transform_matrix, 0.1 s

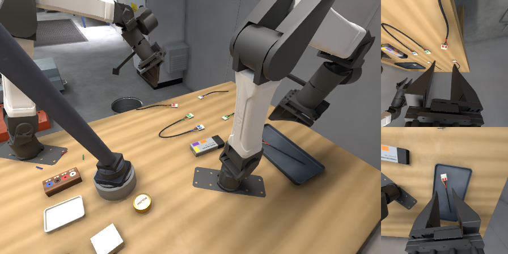R 243 -421 123, 14 17 -97, 83 -55 2, 33. L 385 -3 110, 8 -58 -81, 99 14 0, 40. Camera -273 -209 464, 76 7 -64, 13 -99 6
right matrix: 0.533 0.834 0.141 0.243 0.816 -0.551 0.175 -0.421 0.223 0.022 -0.975 0.123; gripper: 0.033
left matrix: -0.114 0.990 0.078 0.385 0.802 0.138 -0.581 -0.003 -0.586 -0.003 -0.810 0.110; gripper: 0.040

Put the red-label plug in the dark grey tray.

done
